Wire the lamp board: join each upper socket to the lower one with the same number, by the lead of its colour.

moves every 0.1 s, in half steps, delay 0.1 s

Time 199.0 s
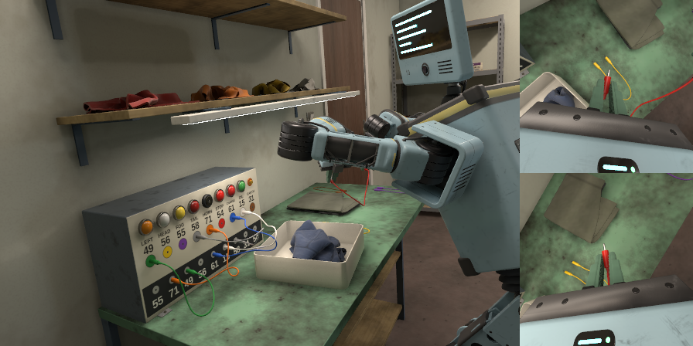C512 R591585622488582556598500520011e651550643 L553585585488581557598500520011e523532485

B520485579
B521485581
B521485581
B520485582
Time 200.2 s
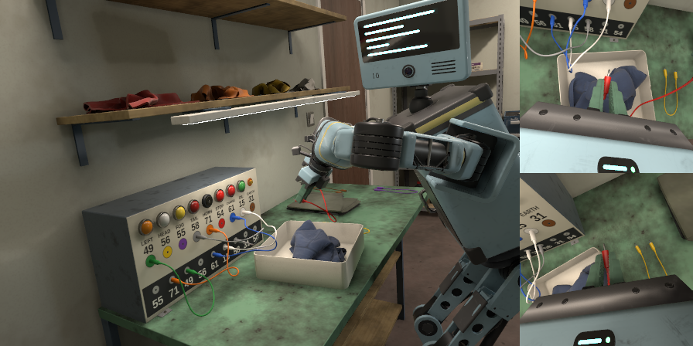C512 R529585584456582537564500577011e564550637 L522585531455581537564500577011e561532434

B509492537
B507494528
B505496520
B502498510
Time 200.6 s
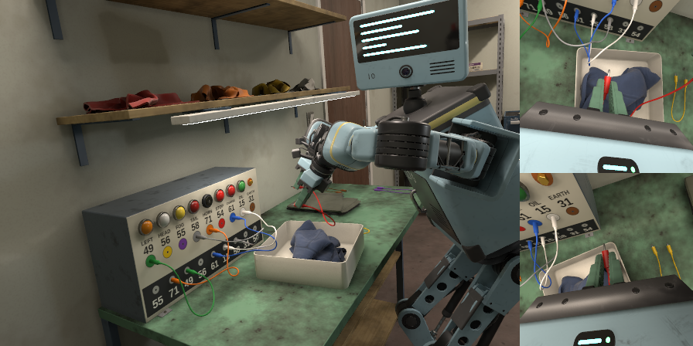C512 R522585574452582532556500583011e553550632 L521585521452581532555500583011e569532429

hold
hold
hold
hold
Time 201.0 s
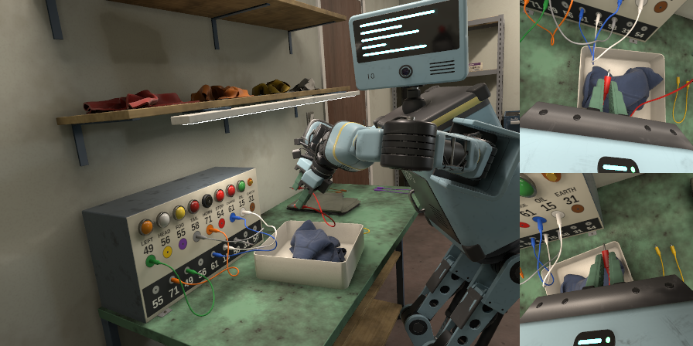C512 R522585573452582531555500584011e552550632 L521585520451581532555500584011e569532429

R498502499
R487506494e499488494 L497502501
R473512486e499472487 L494504501
R450524478e497464479 L487510501
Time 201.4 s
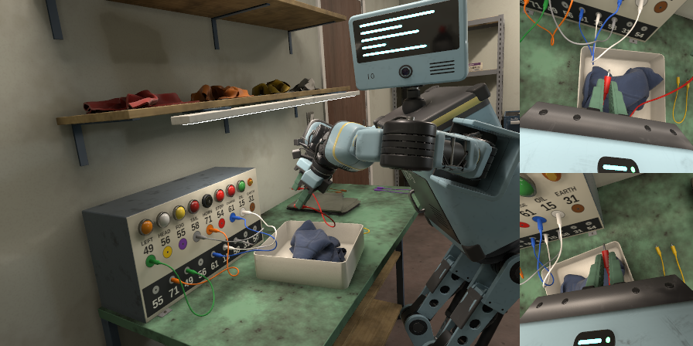C512 R520586573452582531555500584011e552547631 L521585520451582532555500584011e569532430

R429538473e496462466 L479514503
R423556482e494492467 L472520503
R430566493498500499500e495520479 L463518504
R444580511 L459528506
